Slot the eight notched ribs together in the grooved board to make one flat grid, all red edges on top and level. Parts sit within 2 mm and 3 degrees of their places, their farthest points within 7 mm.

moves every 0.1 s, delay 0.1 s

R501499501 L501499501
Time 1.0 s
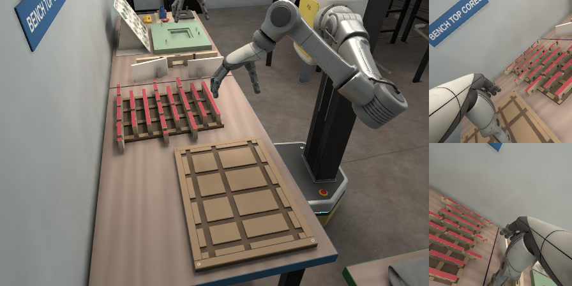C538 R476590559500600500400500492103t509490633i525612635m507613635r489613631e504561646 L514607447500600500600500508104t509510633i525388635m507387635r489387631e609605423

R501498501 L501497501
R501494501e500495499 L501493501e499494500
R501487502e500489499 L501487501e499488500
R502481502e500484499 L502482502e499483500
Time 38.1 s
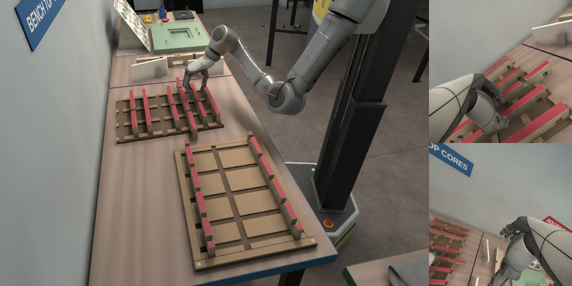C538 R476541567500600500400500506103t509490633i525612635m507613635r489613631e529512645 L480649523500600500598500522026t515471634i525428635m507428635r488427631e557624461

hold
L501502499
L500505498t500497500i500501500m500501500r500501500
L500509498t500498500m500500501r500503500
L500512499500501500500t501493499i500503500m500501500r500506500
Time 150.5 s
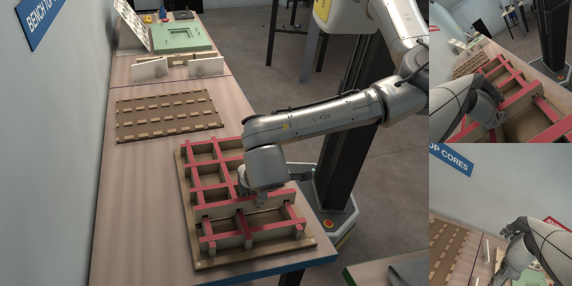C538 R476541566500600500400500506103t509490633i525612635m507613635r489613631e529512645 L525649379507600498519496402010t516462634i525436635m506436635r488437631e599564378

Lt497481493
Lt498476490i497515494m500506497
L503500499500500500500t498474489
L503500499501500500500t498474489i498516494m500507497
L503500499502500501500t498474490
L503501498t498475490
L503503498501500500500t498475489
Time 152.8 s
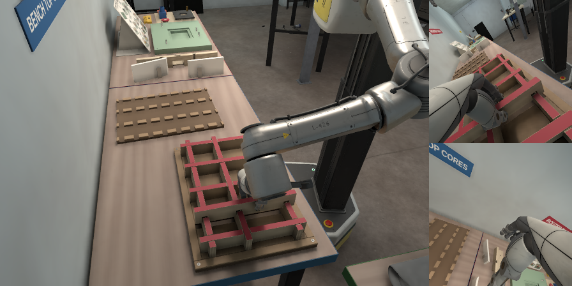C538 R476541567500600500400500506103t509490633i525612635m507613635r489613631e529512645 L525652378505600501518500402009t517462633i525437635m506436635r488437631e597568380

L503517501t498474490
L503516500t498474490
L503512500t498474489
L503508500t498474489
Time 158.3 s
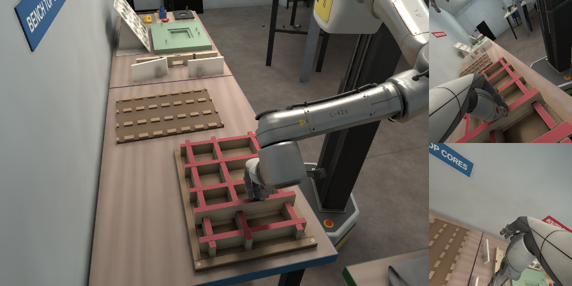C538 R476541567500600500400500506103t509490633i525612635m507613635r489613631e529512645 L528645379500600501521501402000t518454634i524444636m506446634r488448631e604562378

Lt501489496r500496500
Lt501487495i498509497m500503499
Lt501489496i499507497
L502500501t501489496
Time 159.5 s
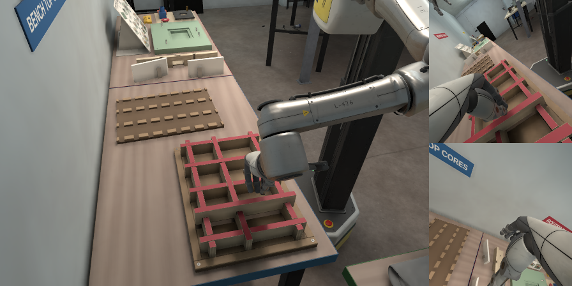C538 R476541566500600500400500506103t509490633i525612635m507613635r489613631e529512645 L527640379500600501521501402000t518452634i525443636m507446635r488444631e606558377

Lt501497499i500503499m499500500
Lt500499499i500502499
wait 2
Lt501496499i499503499
L500499500
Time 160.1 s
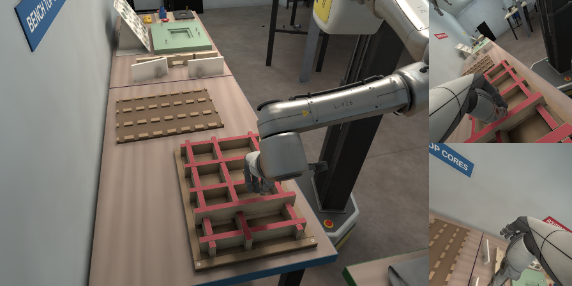C538 R476541566500600500400500506103t509490633i525612635m507613635r489613631e529512645 L527640379500600501521501402000t518454634i525443636m506446635r488444631e606558377

L498499500
L494499500
L490500499
L487502498
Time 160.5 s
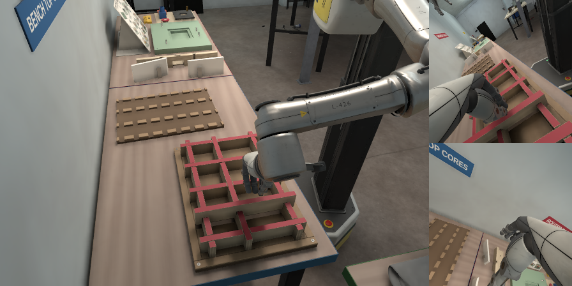C538 R476541566500600500400500506103t509490633i525612635m507613635r489613631e529512645 L526640378500600501521501402000t518454634i525443636m506446635r488444631e605559377

L486506498
L487508498
L491508498t501497499
L495505500
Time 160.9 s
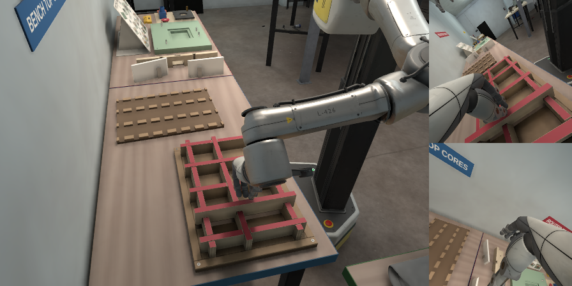C538 R476541566500600500400500506103t509490633i525612635m507613635r489613631e529512645 L520643377500600501521501402000t518454634i525443636m506446635r488444631e598564378

hold
L501499501499499500500
hold
hold
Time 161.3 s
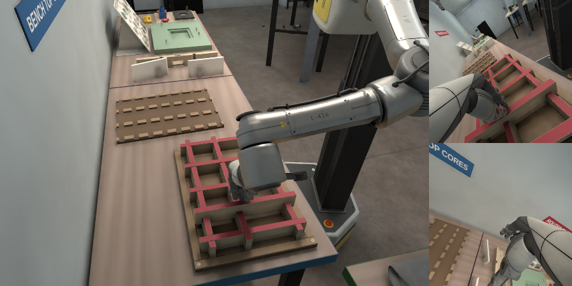C538 R476541566500600500400500506103t509490633i525612635m507613635r489613631e529512645 L518644377500600501521501402000t518454634i525443636m506446635r488444631e597565379

R501500501 L501500500
L500502500
L501503500i500502500
L502503501
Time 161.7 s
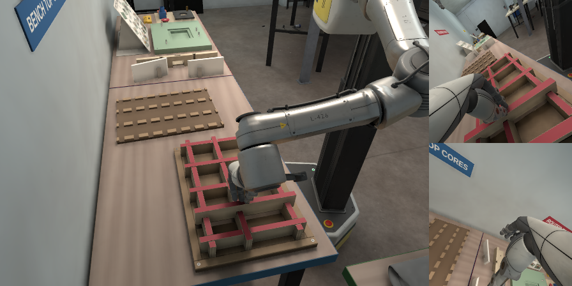C538 R476541566500600500400500506103t509490633i525612635m507613635r489613631e529512645 L518645377500600500522500402000t518454634i525443636m506446635r488444631e596566379

L503504501i500502499
L504506502t501497499
L504507503
L505509502
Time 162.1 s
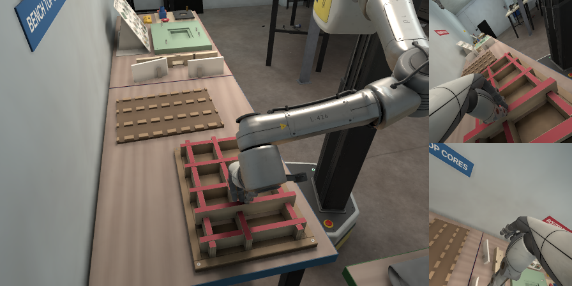C538 R476541567500600500400500506103t509490633i525612635m507613635r489613631e529512645 L518646377500600500522500402000t518455634i525445635m506446635r488444631e596566379

L505511500t502492497i499502499m500501499r500504500
L505513500
L503514501i499503499r500501500
L501509501t501493498
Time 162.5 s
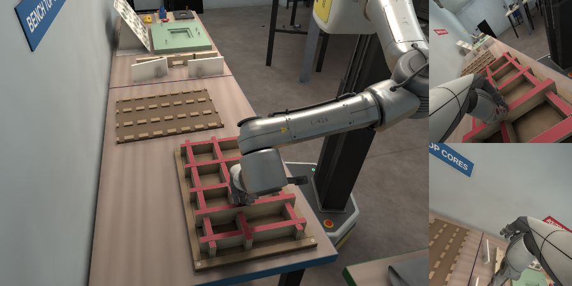C538 R476541566500600500400500506103t509490633i525612635m507613635r489613631e529512645 L519648377500600501522501402000t518454634i525444635m506446634r488448631e597568379

L500511500t502492498i499505499r500497500
L500513499t501490497i499506498e493505502
L500513500t501492498i499504499r500501500e495505502
L500511500t501492498r500499500
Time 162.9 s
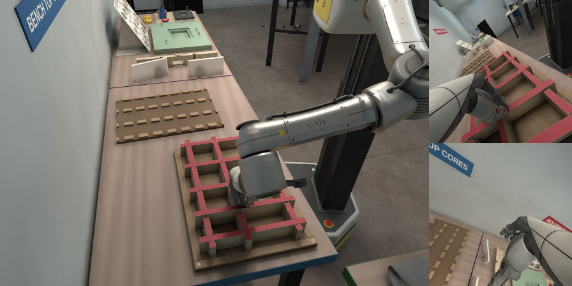C538 R476541566500600500400500506103t509490633i525612635m507613635r489613631e529512645 L519650377500600501522500402000t518453634i525445635m506446634r488445631e595569380

L500512500t501491497i498505498m500502500
L500511500t501492497i499505498m500501500r500499500
L500512500t501492497
L500514500t501490497m500501499
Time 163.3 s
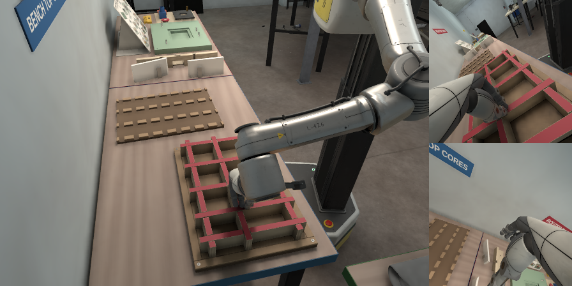C538 R476541567500600500400500506103t509490633i525612635m507613635r489613631e529512645 L518651377500600501522500402000t518454634i525445635m506447635r488444631e595570380

L500516499t501487496i498506498m500502499
L500515499t501487495
L500512499t501489496
L499502499t501490496i499505498m500501499
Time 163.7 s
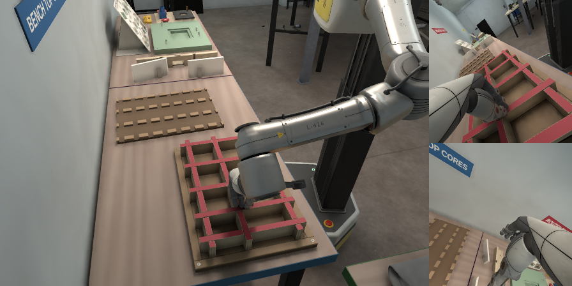C538 R477541567500600500400500506103t509490633i525612635m507613635r489613631e529512645 L518651377500600500522500402000t518454635i525445635m506447635r488445631e594570380

Lt501487495i498506497m500502499
L500502499t501486495i498508497
Lt502481493i497511496m500504498
Lt502481492i497512495
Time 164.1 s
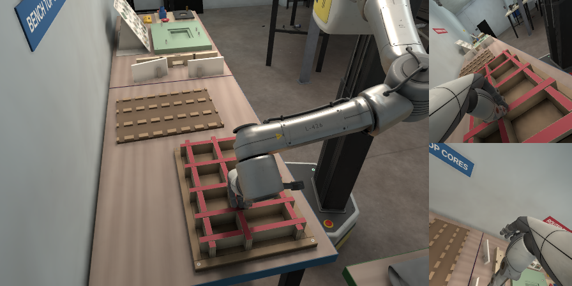C538 R476541566500600500400500506103t509490633i525612635m507613635r489613631e529512645 L518651377501600501522501402000t518452634i525444636m506447635r488445631e595570380

Lt501488496i498508497m500502499
L502499501t501490496i498507497
L502494502t501488495i498508497
L501490502t501487495
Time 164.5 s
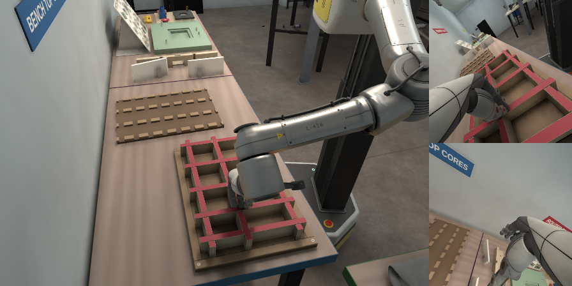C538 R476541566500600500400500506103t509490633i525612635m507613635r489613631e529512645 L518651377500600500522500402000t518452634i525443636m506447635r488445631e595569380

L502489501t502484493i497511495m500504498
L502491501t502483493
Lt502482493i497512495
Lt502480491i497514494m500505497
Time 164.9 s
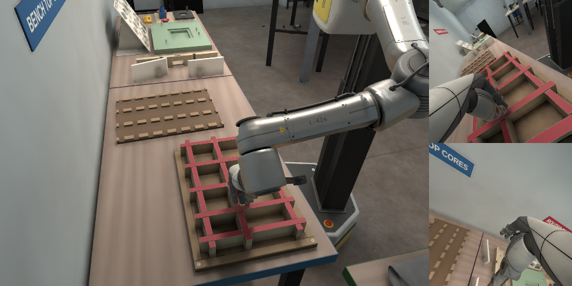C538 R476541566500600500400500506103t509490633i525612635m507613635r489613631e529512645 L518648377500600500522500402000t518451634i525443636m506447634r488445631e596567379

Lt502482492i498513495m500504498
Lt501489496i499510497m500502499
Lt501496498i499506498m499500500
Lt500502500i499502499m499499501
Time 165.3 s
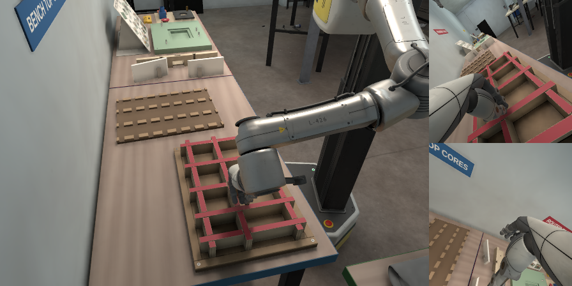C538 R476541566500600500400500506103t509490633i525612635m507613635r489613631e529512645 L518647377500600500522500402000t518451634i526443636m507446635r488445631e596567379

hold
Lt500498499
Li500503499
Lt500499499i500501500m500499500r500499500
L501498501t499507500i501494500m501492500r500492500
L501497501t497516500i501487501m501489500r500485500
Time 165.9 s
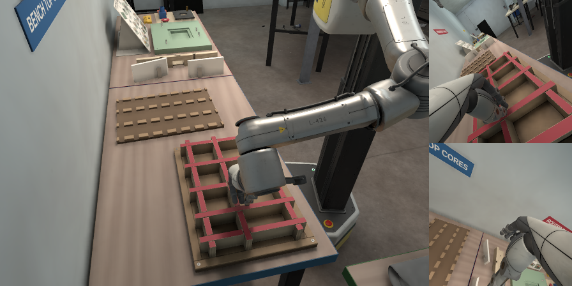C538 R476541566500600500400500506103t509490633i525612635m507613635r489613631e529512645 L518647377500600500522500402000t518454633i526443636m506446635r488444631e596567379

L501496501t497517500i500485500m500484500r500489500
L502492501i499490499m500489500r500491500
L502485501t499505500
L503478501i499499500
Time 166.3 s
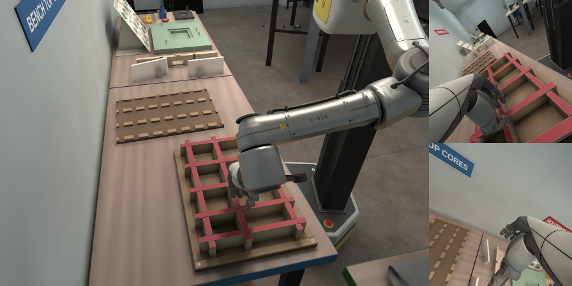C538 R476541566500600500400500506103t509490633i525612635m507613635r489613631e529512645 L518645377500600500522500402026t515471633i526428635m506429635r488430631e596566379

L504472501t500499501i499500500
L508467501t500502500i499497500m500496500r500496500
L513461500t499506500i500494500m500493500r500492500e512469494
L517462500t498510500i500491500m500490500r500490500e515466495
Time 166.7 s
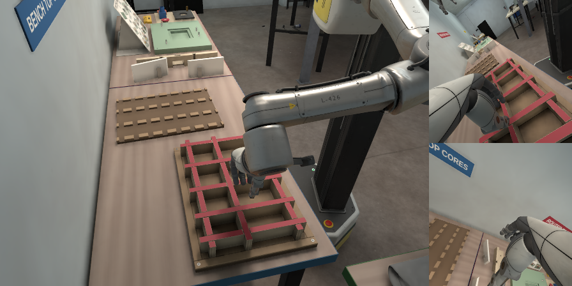C538 R476541566500600500400500506103t509490633i525612635m507613635r489613631e529512645 L520633377500600500522500402030t515472634i525426635m507426635r488426631e600558377

L518468500t498511500i500490500m500489500r500489500
L518474500t498511500i500489500m500489500r500490500
L518476500t499509500i500491500m500491500r500491500
L515481500
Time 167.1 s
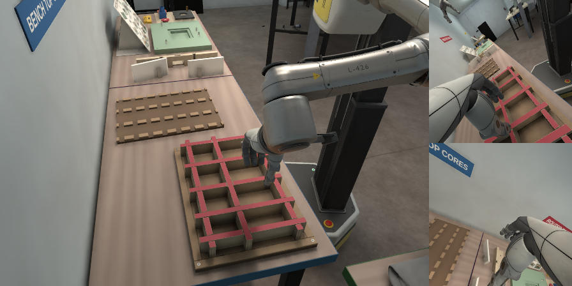C538 R476541566500600500400500506103t509490633i525612635m507613635r489613631e529512645 L527620376500600500522500402057t513486634i525413636m507412635r488412631e607545375

L510487500
L506493501
L503497501
hold
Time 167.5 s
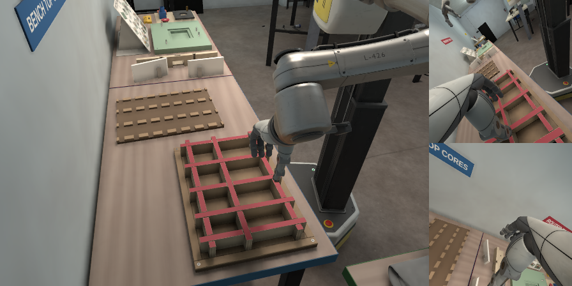C538 R476541566500600500400500506103t509490633i525612635m507613635r489613631e529512645 L531615376500600500522500402064t512489634i525409635m507409635r488408631e612541375

hold
hold
hold
hold
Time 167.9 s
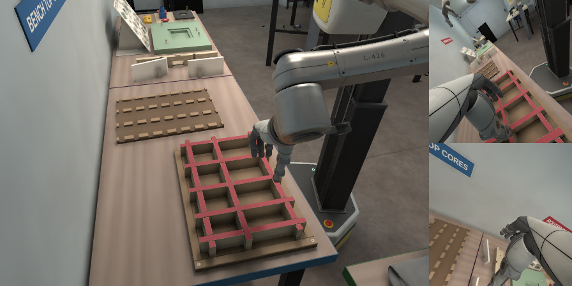C538 R476541566500600500400500506103t509490633i525612635m507613635r489613631e529512645 L531615376500600500522500402064t512489634i525409635m507409635r488408631e612541375

hold
hold
hold
hold
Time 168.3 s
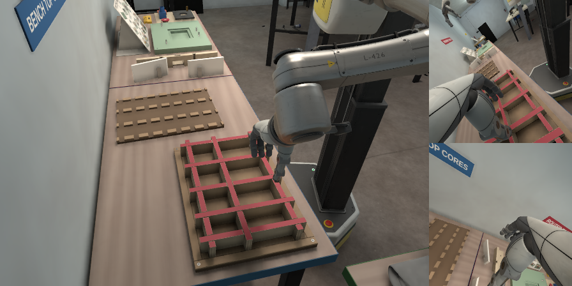C538 R476541566500600500400500506103t509490633i525612635m507613635r489613631e529512645 L531615376500600500522500402064t512489634i525409635m507409635r488408631e612541375

done
